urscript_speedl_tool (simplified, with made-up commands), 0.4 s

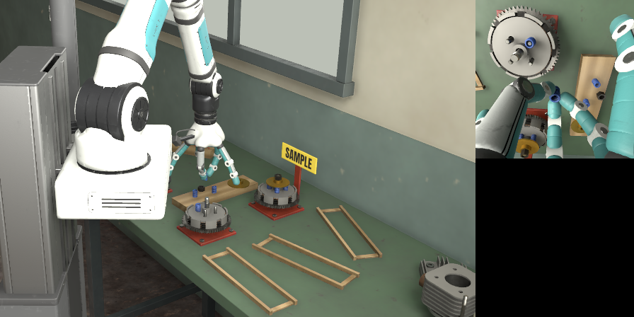R -63 759 1672, 0 100 0, 21 0 98, 11, tips 0 -13 147, 93 -30 142, 8 11 147, -8 11 147, -94 -30 143. Base. Camera 904, 1 39 92, 100 -4 0

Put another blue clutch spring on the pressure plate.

speedl(in_tool([-0.099, -0.125, 0.002, 0.00, 0.00, 0.47]), a=5)
rq_move(255)
set_thumb([0.000, 0.000, 0.000])
set_index([-0.003, 0.001, 0.002])
set_middle([0.000, 0.000, 0.000])
set_ring([0.000, 0.000, 0.000])
set_little([0.000, 0.000, 0.000])
set_base([0.000, 0.000, 0.000])
